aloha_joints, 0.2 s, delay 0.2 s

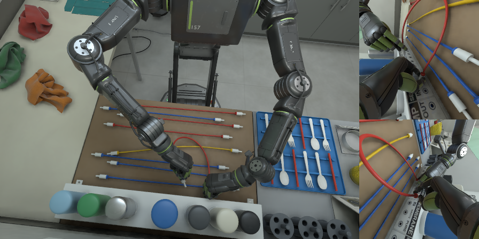R joints 88 33 -107 83 85 -21 -47, 624 -77 89, 63 -3 -78, 3 100 -1, 0, tips 10 54 116, 28 64 128, 6 45 66, -10 40 59, -21 38 54. L joints 73 15 -84 41 121 -45 -112, 677 41 40, 57 -15 -81, 25 97 -1, 0, tips 23 -41 122, 16 -63 126, 7 -45 63, -10 -43 56, -20 -38 54. Torso joints 458. Base. Camera 715 -95 810, -40 1 -92, -5 100 3
[1.274, 0.255, -1.462, 0.716, 2.121, -0.792, -1.959, 0.00, 0.023, -0.041, 0.122, 0.016, -0.063, 0.126, 0.007, -0.045, 0.063, -0.010, -0.043, 0.056, -0.020, -0.038, 0.054, 1.537, 0.581, -1.862, 1.456, 1.482, -0.368, -0.826, 0.00, 0.010, 0.054, 0.116, 0.028, 0.064, 0.128, 0.006, 0.045, 0.066, -0.010, 0.040, 0.059, -0.021, 0.038, 0.054, 0.458, 0.000, 0.000, 0.000]

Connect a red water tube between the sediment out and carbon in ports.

[1.273, 0.271, -1.465, 0.749, 2.109, -0.782, -1.939, 0.01, 0.022, -0.042, 0.122, 0.016, -0.062, 0.126, 0.006, -0.045, 0.063, -0.010, -0.043, 0.056, -0.019, -0.038, 0.054, 1.536, 0.581, -1.861, 1.454, 1.485, -0.368, -0.829, 0.00, 0.017, 0.064, 0.111, 0.024, 0.053, 0.125, 0.006, 0.044, 0.066, -0.010, 0.040, 0.059, -0.021, 0.038, 0.054, 0.458, 0.000, 0.000, 0.000]
